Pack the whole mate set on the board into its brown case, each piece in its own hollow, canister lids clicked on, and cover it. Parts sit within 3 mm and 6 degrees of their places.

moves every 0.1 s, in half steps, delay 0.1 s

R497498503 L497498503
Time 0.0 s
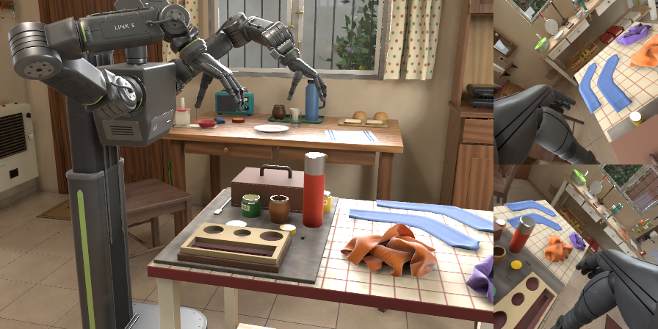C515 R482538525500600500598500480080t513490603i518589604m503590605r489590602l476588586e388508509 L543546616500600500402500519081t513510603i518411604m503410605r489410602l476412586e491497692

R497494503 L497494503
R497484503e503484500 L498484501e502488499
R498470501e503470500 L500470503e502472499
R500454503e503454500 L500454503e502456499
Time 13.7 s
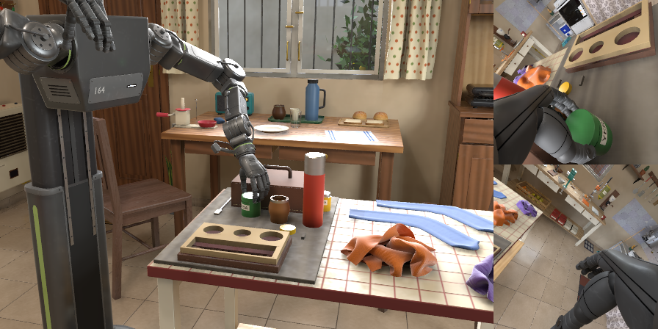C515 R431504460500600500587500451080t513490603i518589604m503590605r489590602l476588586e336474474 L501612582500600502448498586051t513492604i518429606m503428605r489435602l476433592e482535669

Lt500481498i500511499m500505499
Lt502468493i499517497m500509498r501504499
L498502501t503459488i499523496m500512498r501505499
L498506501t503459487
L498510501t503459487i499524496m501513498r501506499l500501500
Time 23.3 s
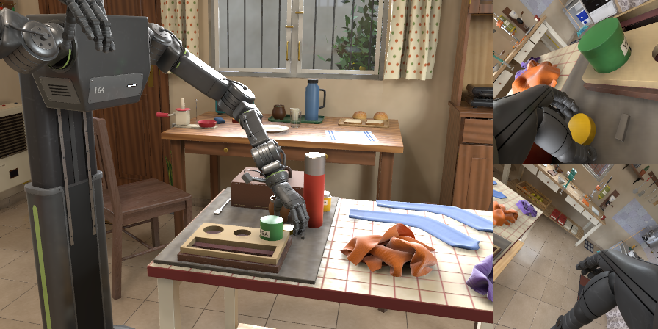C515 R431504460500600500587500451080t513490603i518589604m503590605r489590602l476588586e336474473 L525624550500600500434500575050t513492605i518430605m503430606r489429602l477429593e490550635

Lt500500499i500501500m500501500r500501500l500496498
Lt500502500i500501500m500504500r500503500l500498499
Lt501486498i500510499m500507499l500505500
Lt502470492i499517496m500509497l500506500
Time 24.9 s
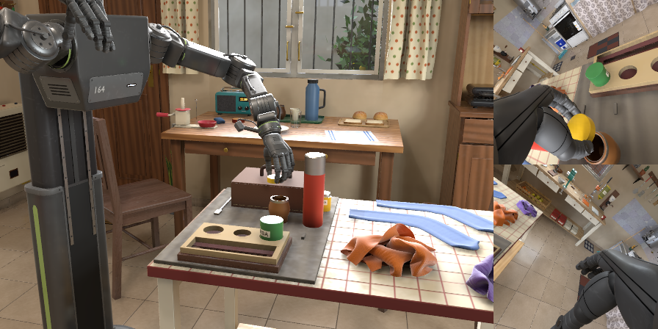C515 R431504460500600500587500451080t513490603i518589604m503590605r489590602l476588586e336474473 L518591573501600500463500593037t513486604i518437605m503436605r489443602l477441592e489525665

L601482611500522503500t501487498
L622502589498524501500
L635524563500530500500t501490498i499507499m500505499
L630548535499534498500i499506499
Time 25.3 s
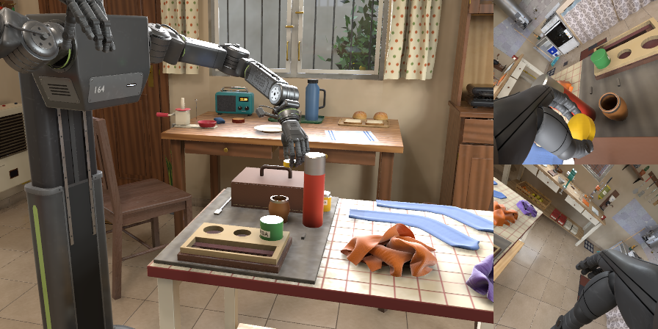C515 R431504460500600500587500451080t513490603i518589604m503590605r489590602l476588586e336474473 L535589591499600500476500597037t513485605i518437605m504436605r489443602l477441592e488523667

L615570511499534498500t501491498
L584586498500530497500t501490498i500506499
L548590492500520497500t500487498i500507499
L519574495502512499500t500486498i500508499m500505499
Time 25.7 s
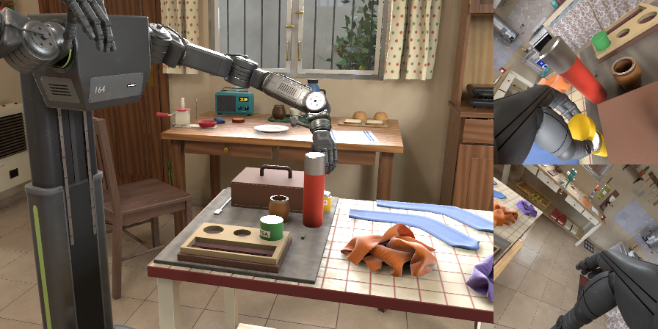C515 R431504460500600500587500451080t513490603i518589604m503590605r489590602l476588586e336474473 L554600594499600499495501600037t513486604i518437605m503436605r489443602l477441592e495534648

L502544499
L497518500t501486498
Lt501487498
hold
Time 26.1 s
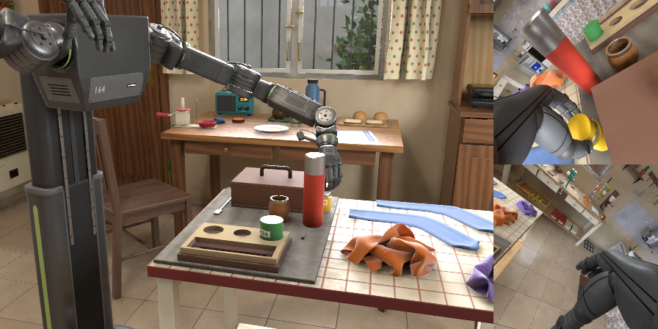C515 R431504460500600500587500451080t513490603i518589604m503590605r489590602l476588586e336474474 L556608593499600500498500600037t513485604i518437605m503436605r489443602l477441592e495537643

Lt501489498i499507499
hold
Lt501490499i500506499m500504499
hold
L500498500
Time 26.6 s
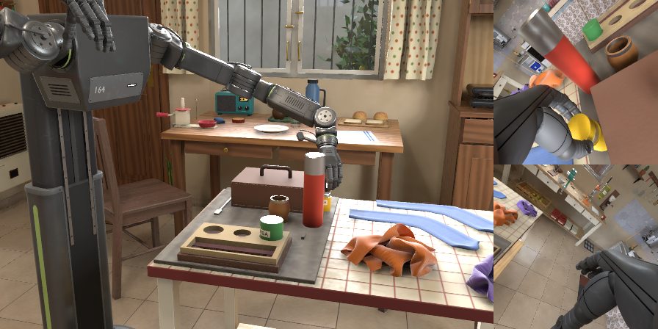C515 R431504460500600500587500451080t513490603i518589604m503590605r489590602l476588586e336474473 L556608593500600500498500600037t513486605i518437605m503436605r489443602l477441592e495537643

Lt500489498
hold
hold
hold
L496500501500500497500
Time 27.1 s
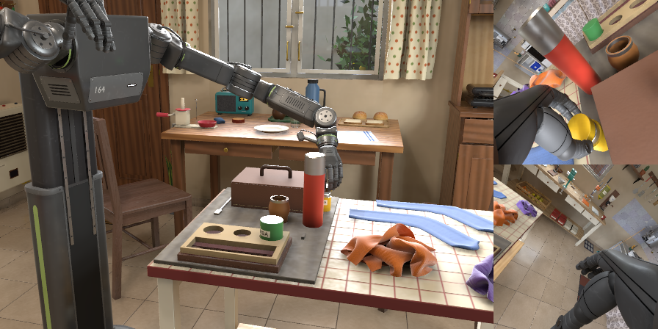C515 R431504460500600500587500451080t513490603i518589604m503590605r489590602l476588586e336474473 L556608593499600500498500600037t513486604i518437605m503436605r489443602l477441592e495537642

L494504499499500496500
L494510499
L496514498
L497518500
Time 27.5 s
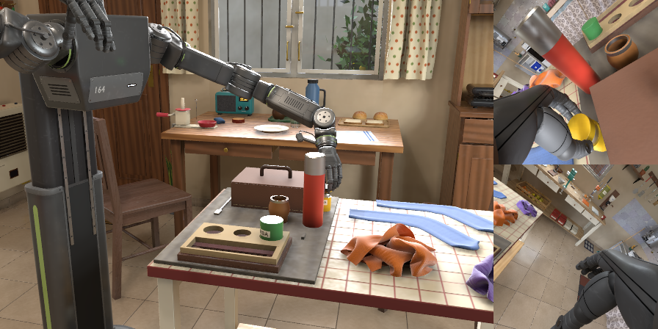C515 R431504460500600500587500451080t513490603i518589604m503590605r489590602l476588586e336474473 L556609593501600500498500600037t513486604i518437605m503436605r489443602l477441592e495538643

L497518500
L498514501
hold
hold
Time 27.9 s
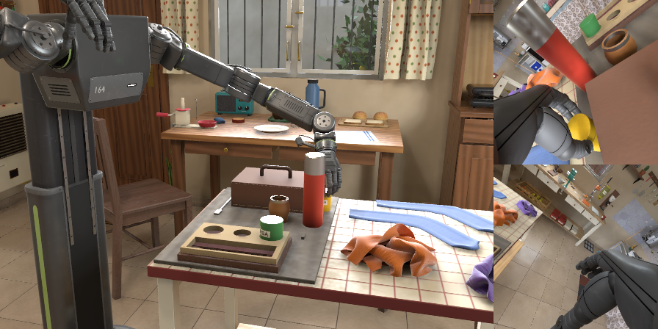C515 R431504460500600500587500451080t513490603i518589604m503590605r489590602l476588586e336474473 L556612593501600500498500600037t513486604i518437605m503436605r489443602l477441592e495539641

hold
Lt501488498i499507499m501505499
hold
Lt501478495i499512497m501507498
L498500501t503466488i499519495m500511497
L498504501t504461485i499521494m500513497
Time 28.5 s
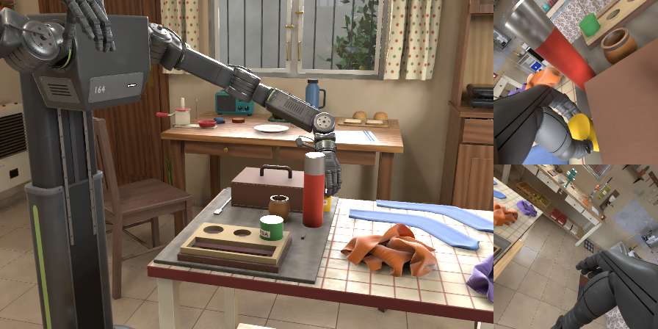C515 R431504460500600500587500451080t513490603i518589604m503590605r489590602l476588586e336474473 L556613593501600500498500600036t513485604i518437605m503436605r489443602l477441592e495539641

L498508501t503469490i500517496m500511497
L498514501t502471491i500517496
L498518501t503468489i500519495
L498522501t504464486i499521494m501512497
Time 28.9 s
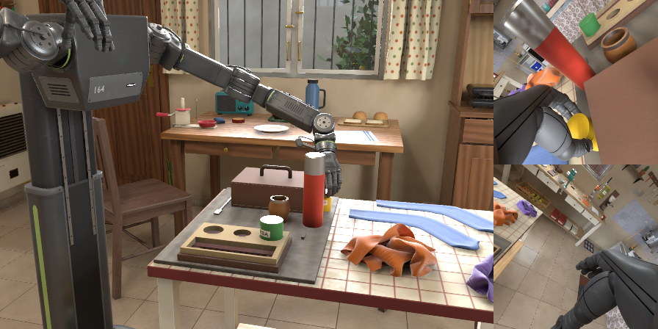C515 R430504460500600500587500451080t513490603i518589604m503590605r489590602l476588586e336474473 L556613593502600499498501600035t513484604i518437605m503436605r489443602l477441592e495540640

L498524501t504462485
L498522501i499521494
hold
L498514501
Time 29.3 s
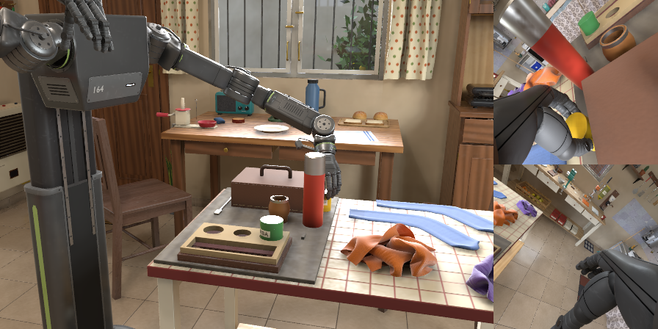C515 R430504460500600500587500451080t513490603i518589604m503590605r489590602l476588586e336473473 L555614593502600499498501600034t514484604i518438605m503436605r489443602l477441592e495541639

L498508501
L498500501
L500492503
L498486501e504486515
L498480501
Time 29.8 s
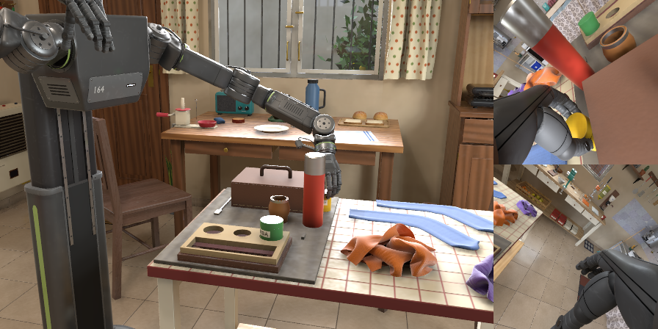C515 R431504460500600500587500451080t513490603i518589604m503590605r489590602l476588586e336474473 L556614593501600500498500600035t513484604i518438605m503436605r489442602l477441592e495540640

L497476503t503466487i499519495r501504499
L497478503t502473491i499515496m501510497
L498484501r500503499
Lr500501500
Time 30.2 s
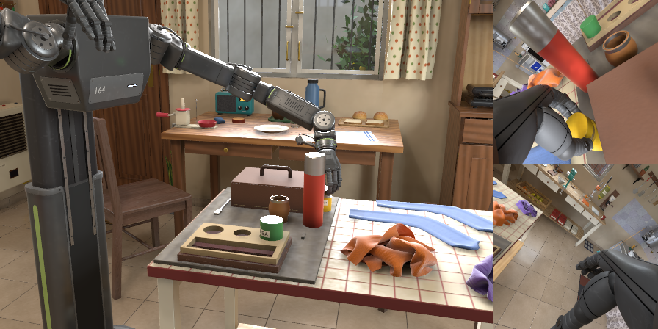C515 R431503460500600500587500451080t513490603i518589604m503590605r489590602l476588586e336474474 L556610593501600500498500600035t514484604i518437605m503436605r490443602l477441592e495537643

Lt501473492
hold
hold
hold
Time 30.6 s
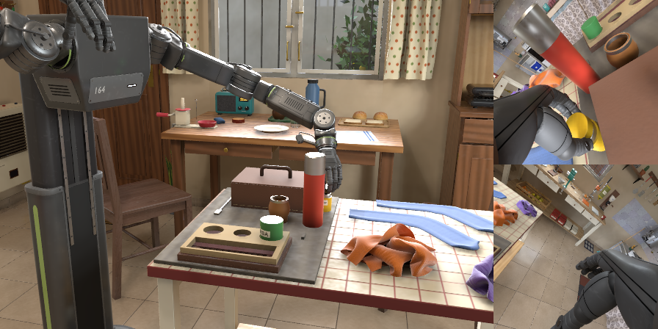C515 R431504460500600500587500451080t513490603i518589604m503590605r489590602l476588586e336474474 L556610592501600500498500600035t514484604i518437605m503436605r489443602l477441592e495537643

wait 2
L497502503
L496504501499500498500
L496508501
L498512501
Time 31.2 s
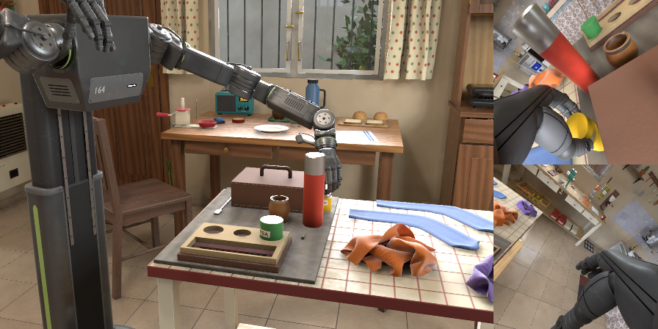C515 R431504460500600500587500451080t513490603i518589604m503590605r489590602l476588586e336474474 L555610593502600500498501600035t514484604i518437605m503436605r489443602l477441592e495538643

L498516501
L498518501
L498514501t502471490i499516496m500510497
hold
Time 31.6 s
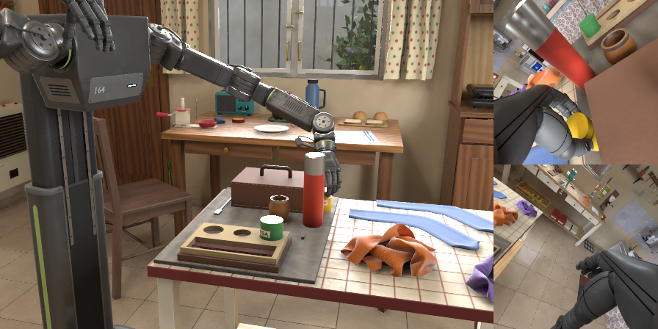C515 R431504460500600500587500451080t513490603i518589604m503590605r489590602l476588586e336474474 L555613593502600499498501600035t514484604i518437605m503436605r489443602l477441592e495539642

Lr500500499
hold
Lr500502499
hold
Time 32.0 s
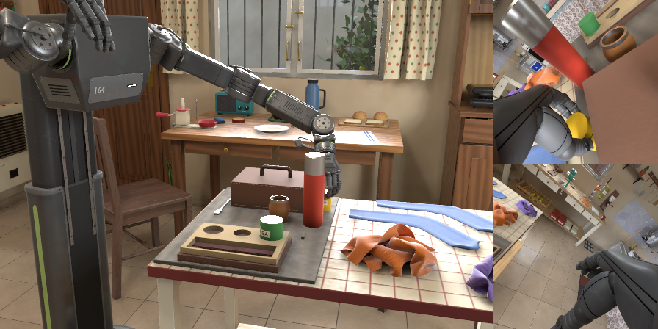C515 R431504460500600500587500451080t513490603i518589604m503590605r489590602l476588586e336474474 L555614593502600499498501600035t514484604i518437605m503436605r489443602l477441592e495539641

Lt500485497i499509499m500505499r500501500
Lt500499500i500501500m500500501r500499500
Lt500501500i500499500m500499500r500498500l500499500
Lt500501500i500498500m500498500r500498500l500498500
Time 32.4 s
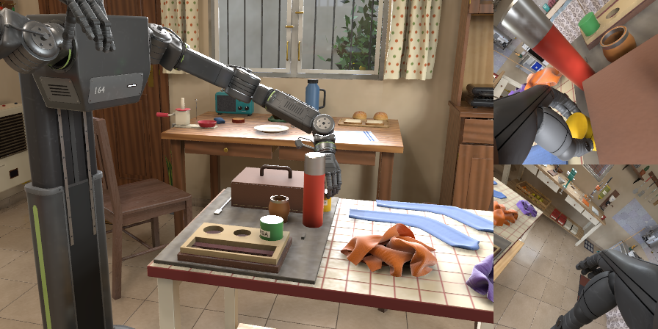C515 R431504460500600500587500451080t513490603i518589604m503590605r489590602l476588586e336474473 L555614593502600499498501600037t514485604i518436605m503435605r489443602l477441592e495539641

Lt500501500i500498500r500497500l500497500
Lt500502500i500498500m500497500r500497500l500496500
Lt500509500i500493500m500493500r500488500l500488500
Lt499507500i500494500m501495500
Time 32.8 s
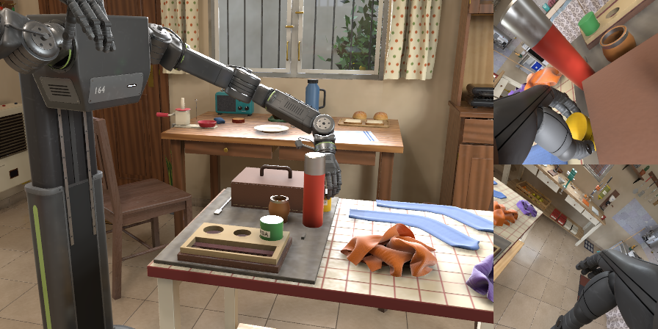C515 R431504460500600500587500451080t513490603i518589604m503590605r489590602l476588586e336474474 L556614593502600499498501600041t514487604i518434605m503433605r489440602l477438592e495539641

Lt499504500i499497500m501498500
Ll500497500
L498488501501500502500l500499500
L500468503501500504500t500499500
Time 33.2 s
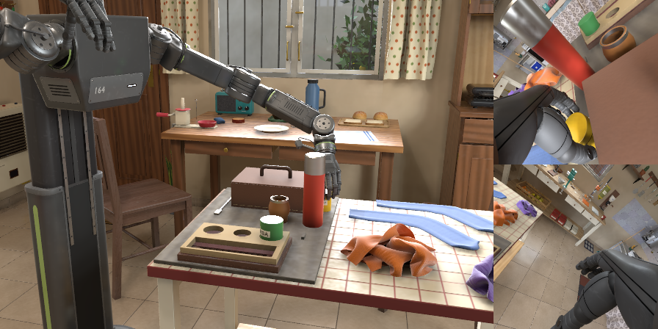C515 R431504460500600500587500451080t513490603i518589604m503590605r489590602l476588586e336474474 L555614593502600499498501600052t513493604i517429605m504428605r489429602l477427592e495539641

L500460503
L500468503
hold
hold
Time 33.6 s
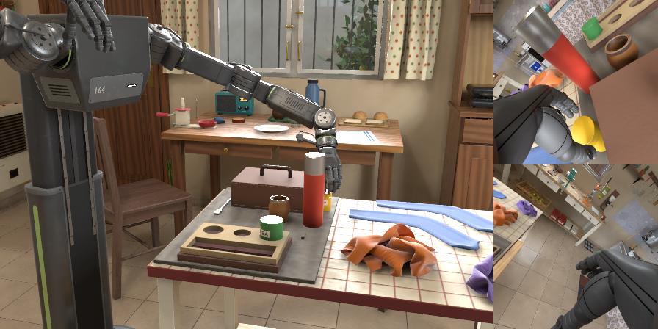C515 R431504460500600500587500451080t513490603i518589604m503590605r489590602l476588586e336474474 L556609593500600500498500600051t513493604i517429605m504428605r489429602l477427592e495537643

hold
hold
Lt500494500i500506500m500506500r500506500l500505500
Lt500489500i500511500m500511500r500511500l500511500
Lt500488500i500512500m500512500r500512500l500511500
